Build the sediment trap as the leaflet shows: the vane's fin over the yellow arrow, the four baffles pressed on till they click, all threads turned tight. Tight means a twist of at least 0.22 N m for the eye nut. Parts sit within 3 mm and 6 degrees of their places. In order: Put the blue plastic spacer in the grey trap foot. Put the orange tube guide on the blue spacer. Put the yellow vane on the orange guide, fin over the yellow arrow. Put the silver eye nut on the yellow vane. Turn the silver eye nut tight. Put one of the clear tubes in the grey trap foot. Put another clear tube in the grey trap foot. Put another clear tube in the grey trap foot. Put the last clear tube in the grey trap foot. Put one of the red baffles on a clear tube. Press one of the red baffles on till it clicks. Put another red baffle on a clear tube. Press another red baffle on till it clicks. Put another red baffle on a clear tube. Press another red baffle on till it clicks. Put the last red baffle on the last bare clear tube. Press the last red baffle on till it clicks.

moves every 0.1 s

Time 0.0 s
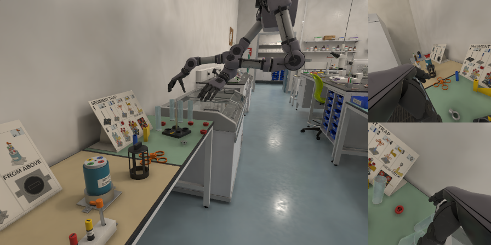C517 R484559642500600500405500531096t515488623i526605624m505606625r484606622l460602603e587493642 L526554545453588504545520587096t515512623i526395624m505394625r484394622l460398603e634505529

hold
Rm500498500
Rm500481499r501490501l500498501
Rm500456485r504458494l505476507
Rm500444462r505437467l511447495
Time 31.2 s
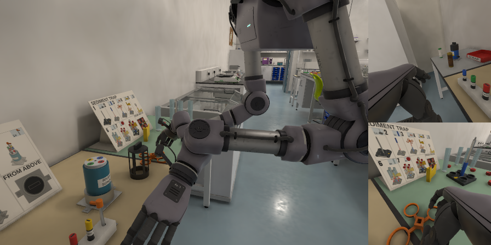C517 R465609494450586488489507599024t515520608i523573610m505544574r489540566l473538560e568544460 L475589338455589490522521595096t515512623i526395624m505394625r484394622l460398603e583537349

hold
R501500500
hold
hold
R495507499499500501500
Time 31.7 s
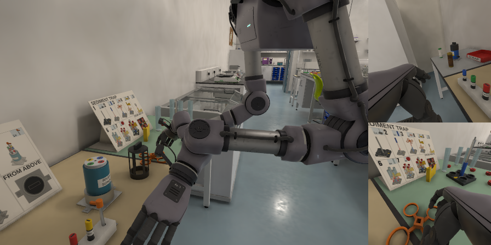C517 R465609494450586488489507599024t515520608i523573610m505544574r489540566l473538560e568544460 L475589338455589490522521595096t515512623i526395624m505394625r484394622l460398603e583537349

R490515497t500502500i500498500
R488519497t500506500i499495500
R488520497
R491516498i499495500
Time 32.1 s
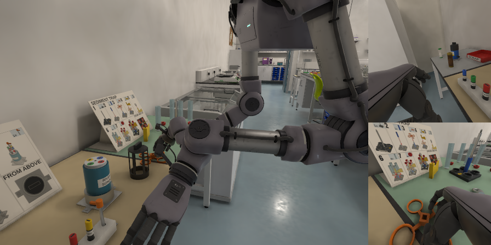C517 R461616493449585487489508599017t515524608i523569610m505544574r489540566l473538560e562544461 L475589338455589490522521595096t515512623i526395624m505394625r484394622l460398603e583537349

R494511498t500501500i499495500
Ri499495500
Rt500501500i499495500
R500500500t500503500i499495500
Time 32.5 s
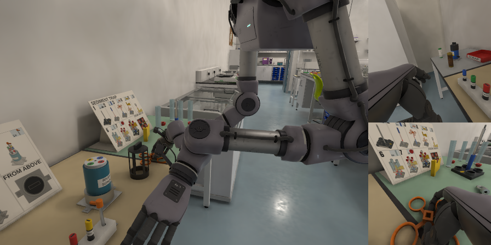C517 R459619493449585487489508599013t515526608i522563610m505544574r489540566l473538560e560545461 L475589338455589490522521595096t515512623i526395624m505394625r484394622l460398603e583537349

Rt500504500i499495500
Rt500504500i499494500
Rt501501499i500498498
R500499500t501504498i500495497m500500498r500500498l500500498
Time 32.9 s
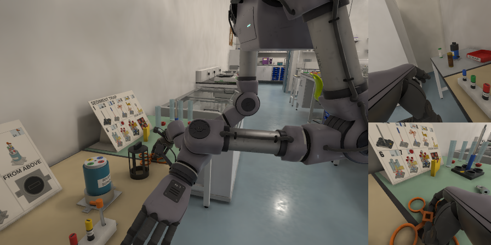C517 R459619493449585487489508599009t515527609i522560611m505544574r489540566l473538560e560545461 L475589338455589490522521595096t515512623i526395624m505394625r484394622l460398603e583537349

R501492501500502500500t501508497i499493495m500500497r500500497
R502482505500505500500t501508497m500500497l500500497
R505475517500510500500t501510497i499491496m500500497r500500497
R508472530500514500500m500500497r500500497l500500498
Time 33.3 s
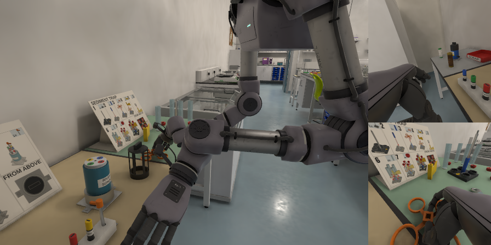C517 R460613496449585491496508600008t515528608i522560610m505544571r489540563l473538557e561544461 L475589337455589490522521595096t515512623i526395624m505394625r484394622l460398603e583537349

R511471540500516500500m500500497l500500498
R513472544500515500500m500500497r500500497l500500498
R512473544500514500500
R511471545500513500500m500500497r500501497l500501498
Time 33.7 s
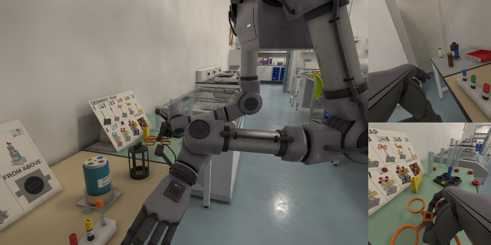C517 R465601513447585502517509598008t514529608i522560610m505544567r489540559l473538555e564544470 L475589338455589490522521595096t515512623i526395624m505394625r484394622l460398603e583537349

R510470544500512499500
R510468544500511499500m500500497r500501498l500501498
R510466543500510500500
R510466542500509500500
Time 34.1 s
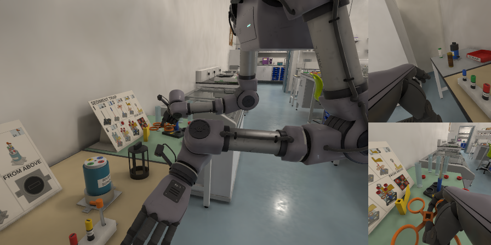C517 R469588531448585509532510594008t514529608i522560610m505544564r488541557l473539552e566542485 L475589338455589490522521595096t515512623i526395624m505394625r484394622l460398603e583537349

R510466541500508499500m500501499r500501499l500501499
R509466541501508499500
R509465542501508499500
R510467541500509500500
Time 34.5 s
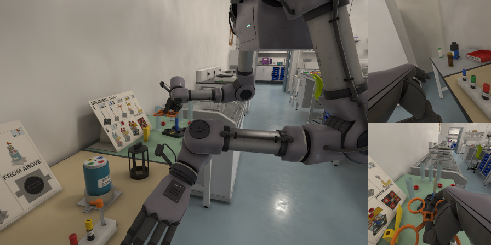C517 R473574548450585515543509590009t514529608i522560610m505545563r488542556l472540551e567535506 L475589338455589490522521595096t515512623i526395624m505394625r484394622l460398603e583537349

R512468543500509500500
R514471544500509499500
R515474545500510499500
R516479546500511499500
